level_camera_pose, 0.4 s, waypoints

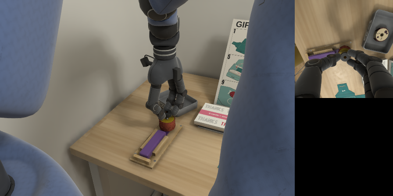R 28 476 678, 0 100 0, 71 1 70, 17, tips 0 -20 176, 15 20 177, -15 20 178. Camera 553, -3 53 85, 100 6 0
R507619419500600500571501570017t500500500i500500500m500500500

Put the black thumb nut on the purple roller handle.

R507619419501600500571500570002t500510496i500493498m500492498
